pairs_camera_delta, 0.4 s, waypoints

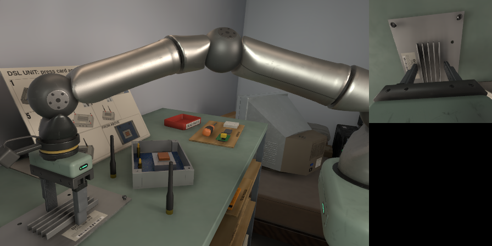R -230 169 480, -4 96 28, -90 -16 40, 69. Base. Camera 322, 4 -96 -28

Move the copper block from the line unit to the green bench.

position x=+4 y=-69 z=-18 rotation rx=+0.0 ry=-0.1 rz=+0.1
